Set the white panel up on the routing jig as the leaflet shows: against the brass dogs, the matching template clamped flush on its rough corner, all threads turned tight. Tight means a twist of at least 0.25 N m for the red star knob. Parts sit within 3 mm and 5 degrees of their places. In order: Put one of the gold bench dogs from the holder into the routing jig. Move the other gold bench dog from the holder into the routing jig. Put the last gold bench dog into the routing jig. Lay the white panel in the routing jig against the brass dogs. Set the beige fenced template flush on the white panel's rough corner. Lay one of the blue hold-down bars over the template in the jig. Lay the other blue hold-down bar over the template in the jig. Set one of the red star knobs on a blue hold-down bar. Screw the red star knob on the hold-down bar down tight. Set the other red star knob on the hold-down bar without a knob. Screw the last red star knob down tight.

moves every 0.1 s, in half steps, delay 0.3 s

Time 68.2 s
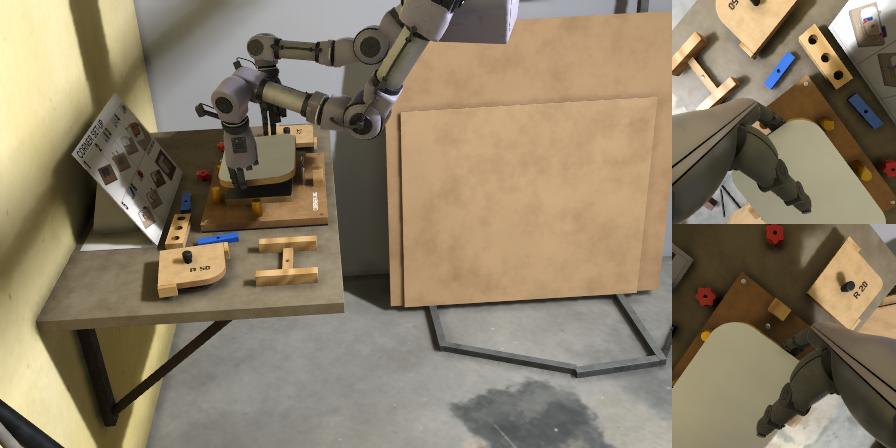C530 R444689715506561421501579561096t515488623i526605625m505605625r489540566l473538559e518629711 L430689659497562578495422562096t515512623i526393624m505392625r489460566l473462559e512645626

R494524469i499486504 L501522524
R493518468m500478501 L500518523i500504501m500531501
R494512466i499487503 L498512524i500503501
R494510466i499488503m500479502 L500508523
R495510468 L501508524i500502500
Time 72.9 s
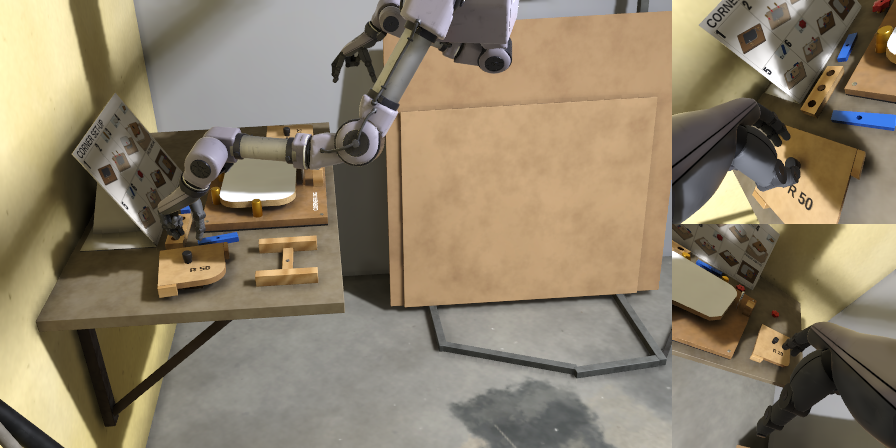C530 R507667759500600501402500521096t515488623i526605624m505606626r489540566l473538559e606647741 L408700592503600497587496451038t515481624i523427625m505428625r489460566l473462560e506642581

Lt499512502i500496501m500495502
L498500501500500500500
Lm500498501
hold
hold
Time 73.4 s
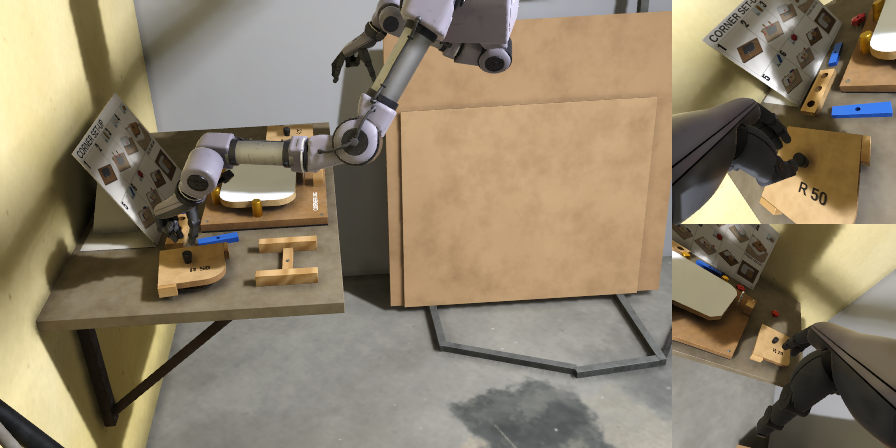C530 R507667759500600501402500521096t515488623i526605624m505606626r489540566l473538559e606647741 L407700590500600500583500444029t515474624i523430625m505430625r489460566l473462559e506641578

hold
hold
hold
R502500499
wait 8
L501508502
L501516502499500498500
L501530502
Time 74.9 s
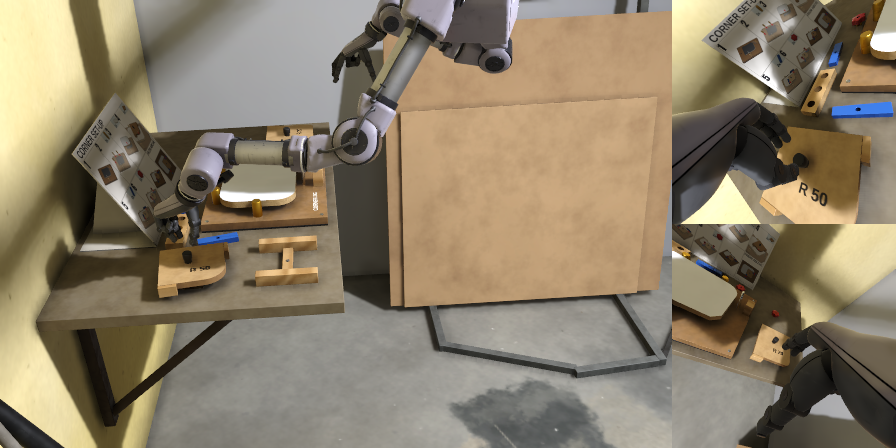C530 R507667759500600501402500521096t515488623i526605624m505606626r489540566l473538559e606647741 L407700590500600500583500444033t515477624i523430625m505429625r489460566l473462559e506641579

L498540501
L500540500
L500528500t500499500i500501500m500502500
L500518500t500496500i500505500m500505500
L500512500t500493500i499508500m500508500
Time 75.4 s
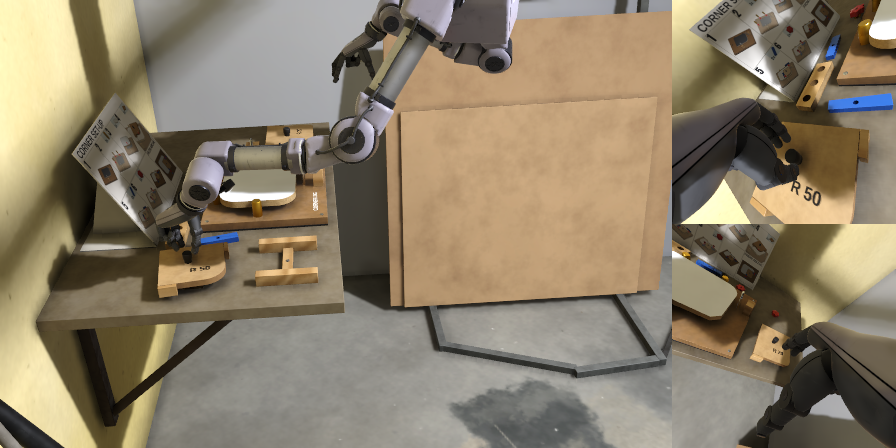C530 R507667759500600501402500521096t515488623i526605624m505606626r489540566l473538559e606647741 L407707590500600499583499444033t515477624i523430625m505429625r489460566l473462559e504641582

L500506500t500490500i499510500m500510500
L500502500t500490501i500505500m500505500
Lt500497501i500501500m500501500
Lt501493497i500505498m500505497r500500499l500500499
Lt502482492i499510496m500511495r500500497l500500497
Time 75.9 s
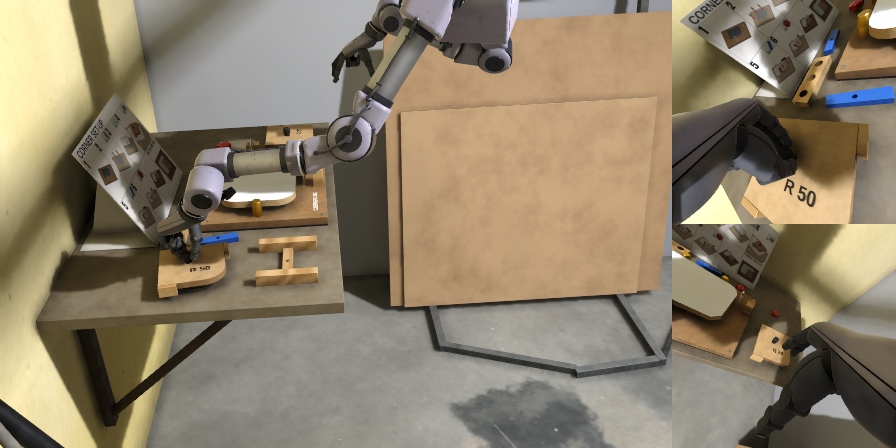C530 R507667759500600501402500521096t515488623i526605624m505606626r489540566l473538559e606647741 L407710590500600499583500444016t515469625i522438626m505438626r489460566l473462559e503640583

Lt503475489i499514495m500514494
Lr500500497l500500498
L500494500t503475490i499514495m500514494r500500497l500500498
L500490500l500500498
L499480498r500500497l500500498
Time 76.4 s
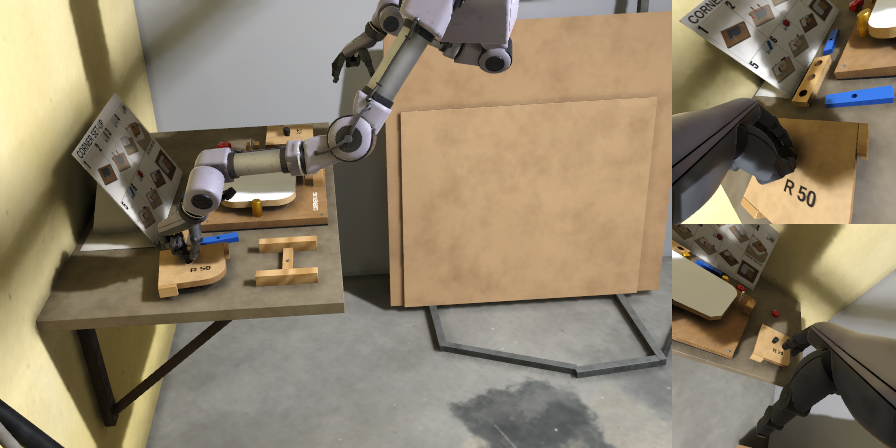C530 R507667759500600501402500521096t515488623i526605624m505606626r489540566l473538559e606647741 L407710590500600499583499444013t515468624i522440625m505439625r489460563l473462556e503641583

L497472500
L498474501500496500500t503474489m500513494r500499497l500499498
L502486506502488499500
L505492514502472499500
L509490521500456500500r500499499l500499498
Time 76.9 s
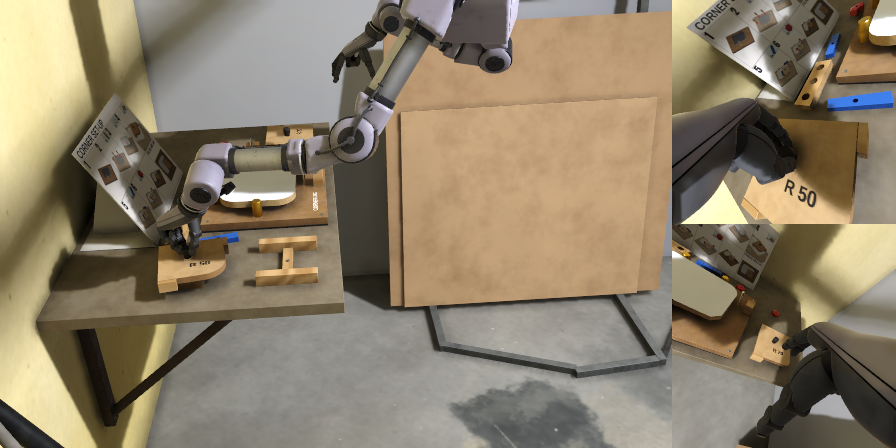C530 R507667759500600501402500521096t515488623i526605624m505606626r489540566l473538559e606647741 L407705590500600499584500446013t515468624i522440625m505440625r488459558l473461553e505641581

L511484527498444501500
L513482530500436500500
L512482531500432500500r500499499l500499500
L511482530498432501500
L512482531498432501500
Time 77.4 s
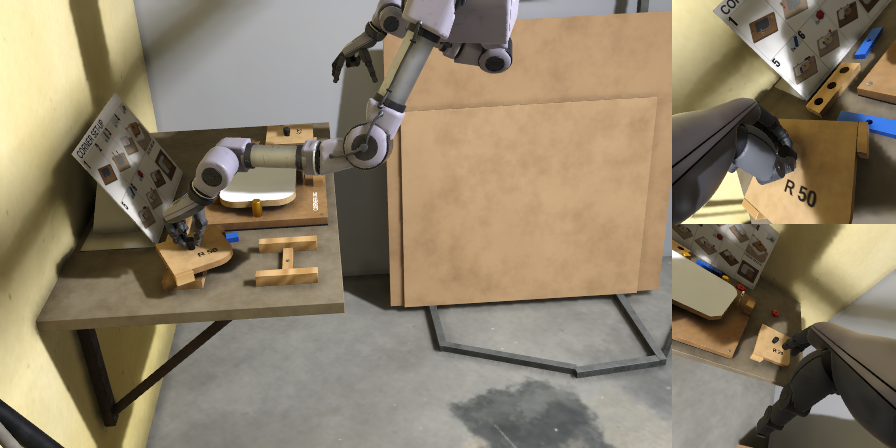C530 R507667759500600501402500521096t515488623i526605624m505606626r489540566l473538559e606647741 L410703596501600500598499483013t515468624i522440625m505439625r488458557l472460551e513647588

L513484530500432500500
L512482531500434500500
L512482531499432498500
L512482531497432500500
L511482530497432500500
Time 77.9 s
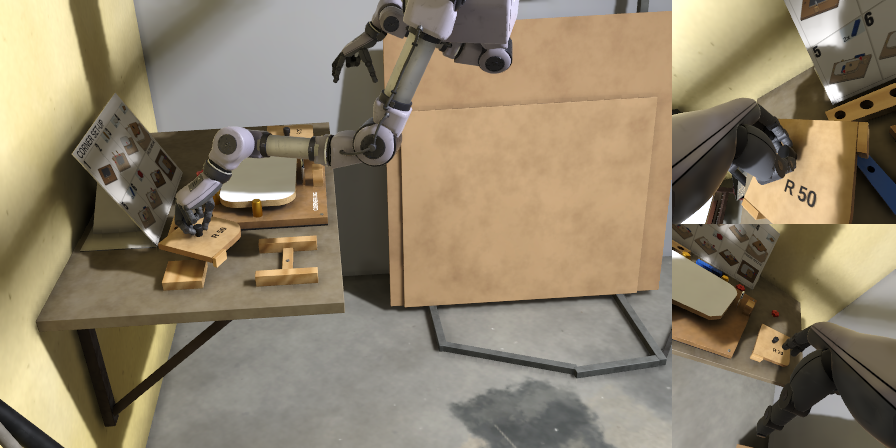C530 R507667759500600501402500521096t515488623i526605624m505606626r489540566l473538559e606647741 L413699603500600501591500542013t515468624i522440625m505439625r488457556l472460551e517650604

L512482531499432498500
L511482530499434498500
L511484527499440498500
L510484525499446498500
L506488518499460498500
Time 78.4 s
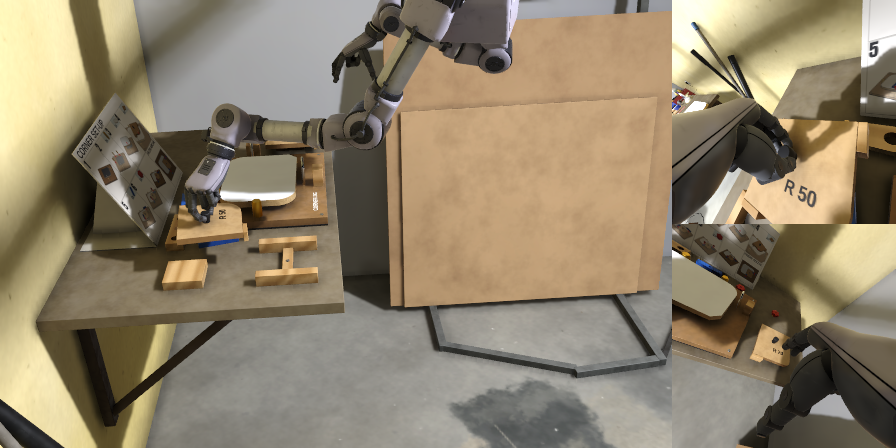C530 R507667759500600501402500521096t515488623i526605624m505606626r489540566l473538559e606647741 L416694611499600500549500587013t515468624i522440625m505439625r488457556l472460551e510646619

L503492510500478500500
L502496503500490500500
hold
hold
hold
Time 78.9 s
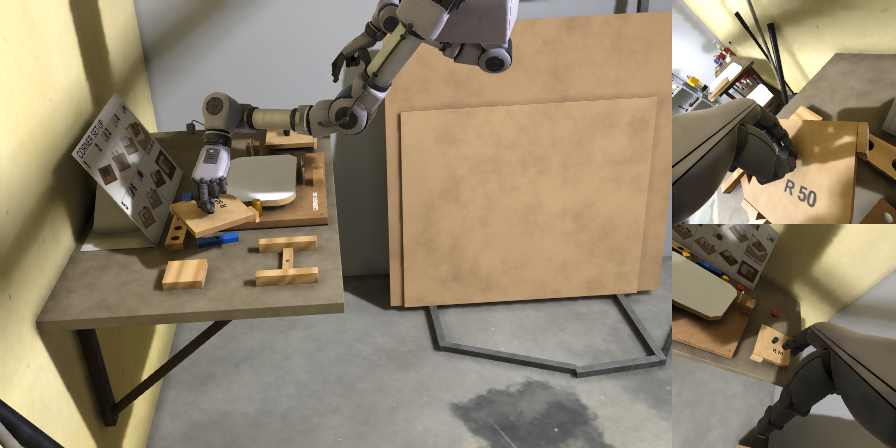C530 R507667759500600501402500521096t515488623i526605624m505606626r489540566l473538559e606647741 L418692615499600500521501598013t515468624i522440625m505439625r488457556l472460551e504641625

B499499494
B496498483
B492496468
B488494454
B485492441
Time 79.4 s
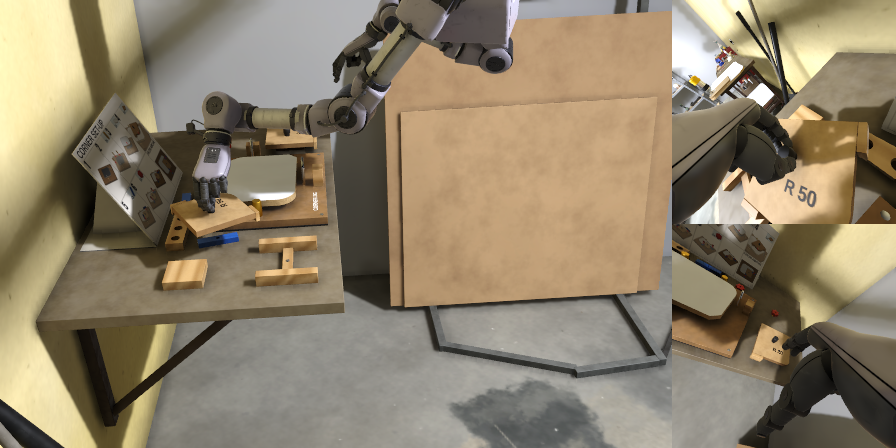C530 R509667761500600501403500523096t515488623i526605624m505606626r489540566l473538559e608647741 L418692618499600500523501597013t515468624i522440625m505439625r488457556l472460551e504641627

B483492433
B482491427
B481491424
B482491425
B483492430
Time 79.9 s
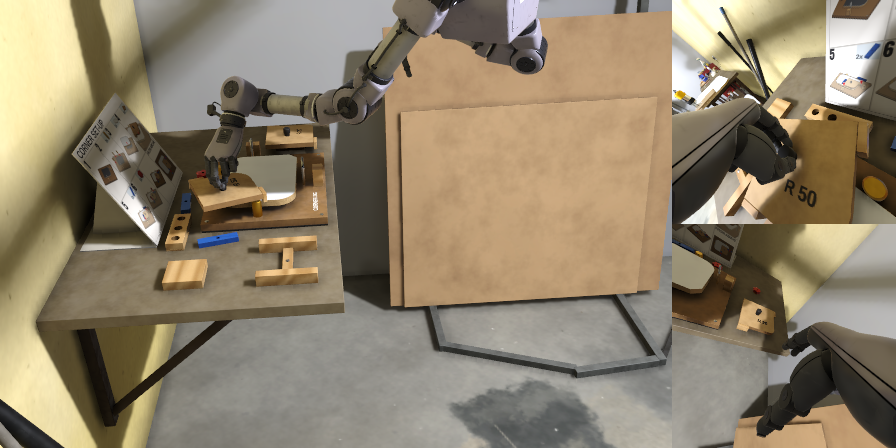C530 R542667773500600501410500543096t515488623i526605624m505606626r489540566l473538559e635647733 L422692653499600500543501590013t515468624i522440625m505439625r488457556l472460551e508641643

B485492438
B486493446
B490495458
B493497473
B497498488
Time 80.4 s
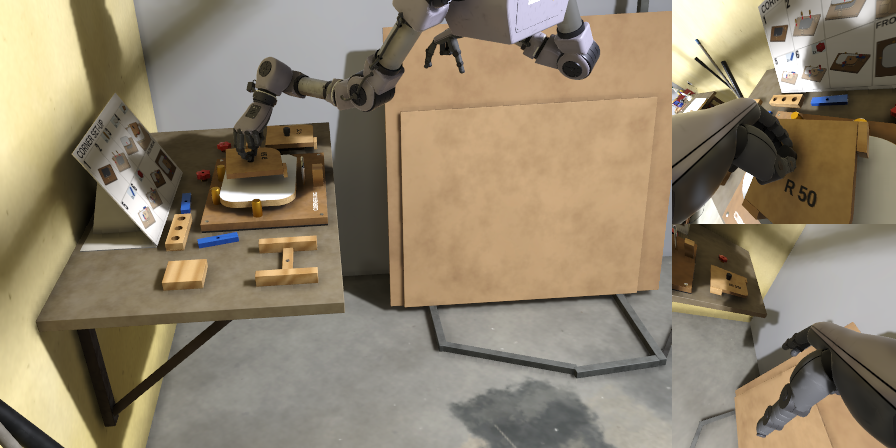C530 R582667779500600501423500564096t515488623i526605624m505606626r489540566l473538559e662647717 L437692692499600500564501577013t515468624i522440625m505439625r488457556l472460551e518641661

hold
hold
hold
hold
hold
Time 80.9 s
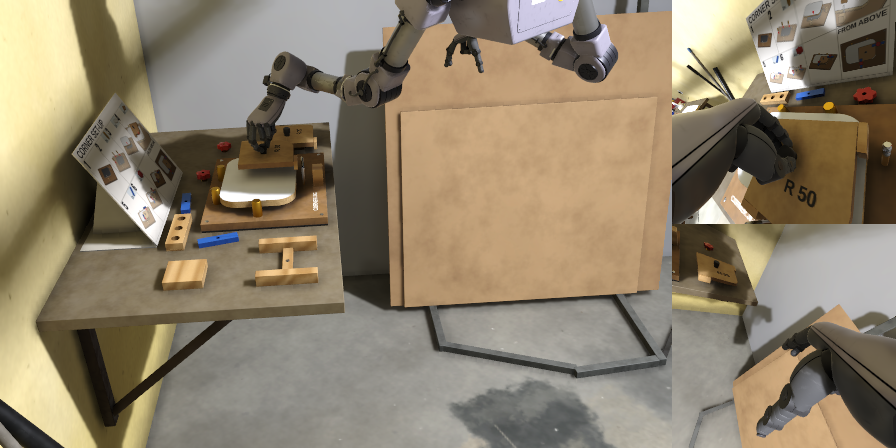C530 R590667778500600501426500568096t515488623i526605624m505606626r489540566l473538559e666647713 L441692699499600500567501574013t515468624i522440625m505439625r488457556l472460551e520641664

hold
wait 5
L505506509497502500500
L511514517493504498500
L511518517
L507518509
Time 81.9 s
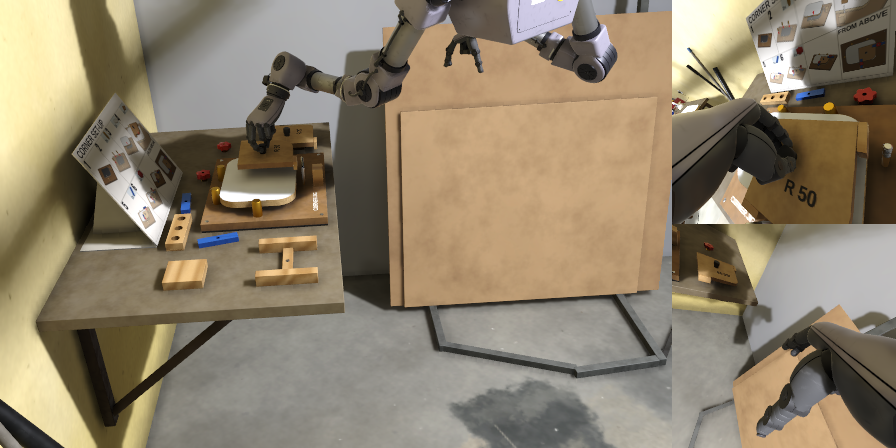C530 R590667778500600501426500568096t515488623i526605624m505606626r489540566l473538559e666647713 L441692699499600500567501574013t515468624i522440625m505439625r488457556l472460551e520641664

L502522503
L501520502
L500516500
L497510500
L495506496
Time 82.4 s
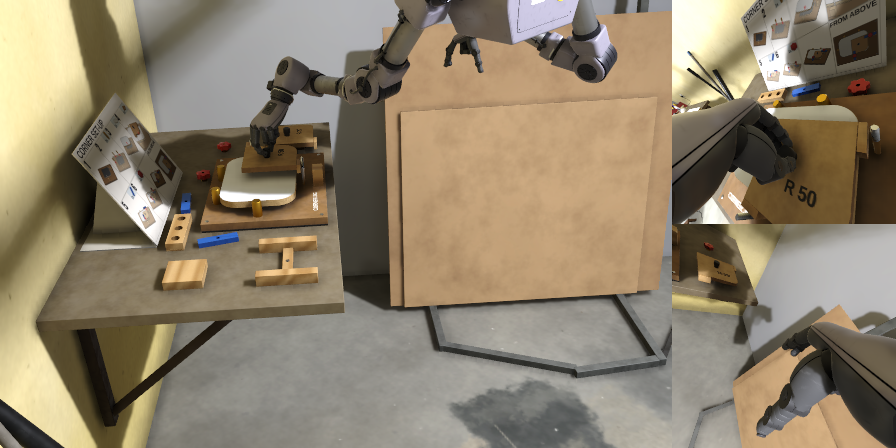C530 R590667778500600501426500568096t515488623i526605624m505606626r489540566l473538559e666647713 L443698702500600497569502573013t515468624i522440625m505439625r488457556l472460551e520639667

L494500495
L494500492
L494500492
L494500495
L495500496
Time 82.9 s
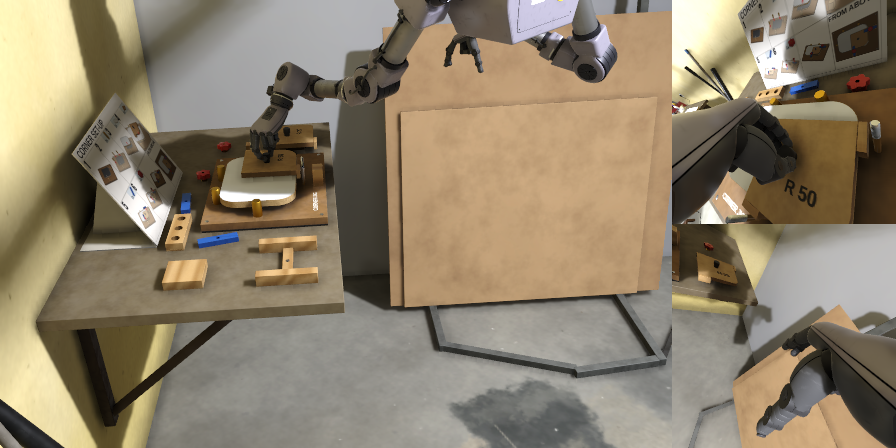C530 R590667778500600501426500568096t515488623i526605624m505606626r489540566l473538559e666647713 L442700701500600497569502573013t515468624i522440625m505439625r488457556l472460551e519639666

L495502496i499512496
L498504497
hold
hold
L499500498t502484495i500506498m500507497
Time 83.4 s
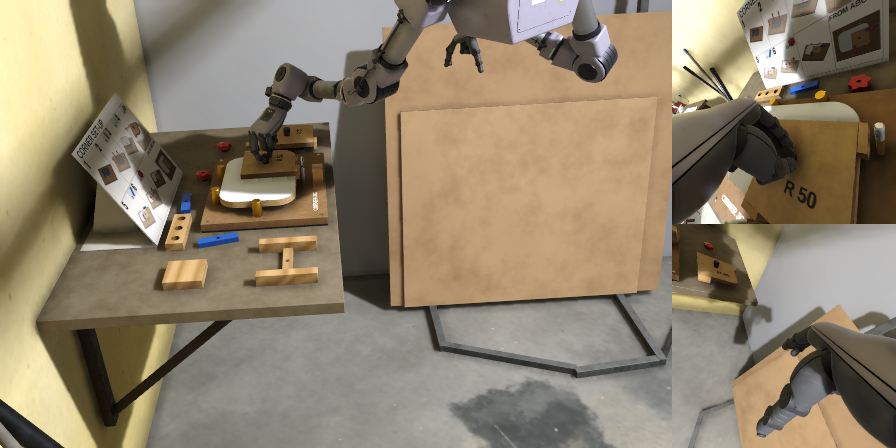C530 R590667779500600501426500568096t515488623i526605624m505606626r489540566l473538559e666647713 L441701700500600497569502573013t515469624i522441625m505440625r488457556l472460551e519639666

L500496500500500500500t500499500i500501500m500501500
L500492500t500501500i500499500m500499500
L500486500
L498474501t500500499i500499499m500499499
L500464500i500499500
L500468500t500504500i500495500m500495500r500500501l500500501
L502476499t500507501i501491501m500491501r500501505l500501504
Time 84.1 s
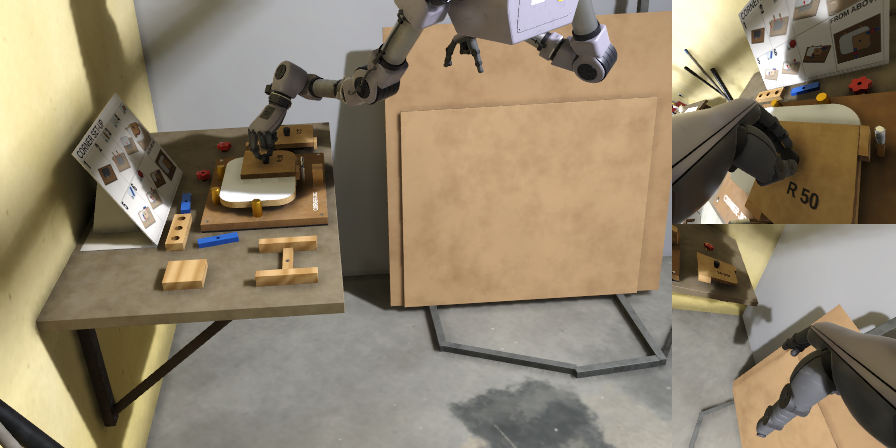C530 R590667778500600501426500568096t515488623i526605624m505606626r489540566l473538559e666647713 L441697700500600497569502573017t515471624i522439625m505439625r488457556l472460551e519639666

L500474500t500510501i501489501m500489501l500501504
L500468500t500511500i501488500m500489500r500501505l500501504
L500472500t500511500i501489500m500489500r500501505l500501504
L500482500t500511500i501489500m500489500r500501504l500501503
Lt500506500r500501503l500501502
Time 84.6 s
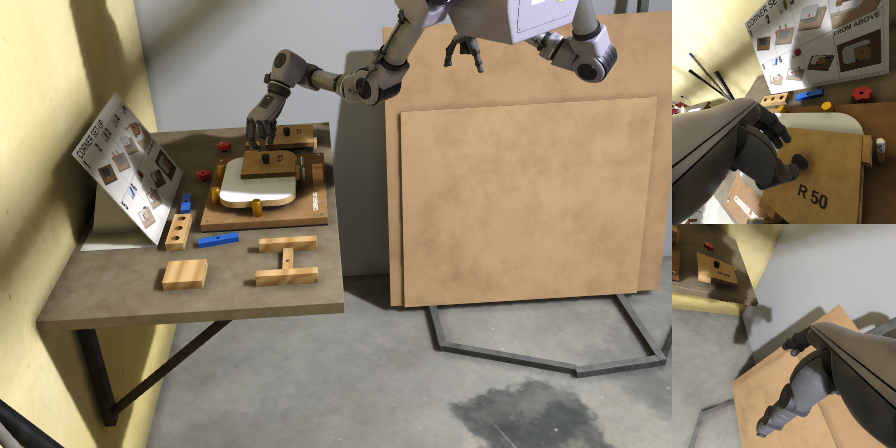C530 R590667778500600501426500568096t515488623i526605624m505606626r489540566l473538559e666647713 L441689700500600498569502573040t515481624i523427626m505426626r488458561l473461556e520640666

Ll500501501
L500500500
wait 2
Lt500503501i500497501m500505498
Lt500509501i501490501m500519489
Lt500516500i501484500m500537469
Lt501517498i502484498m500532461
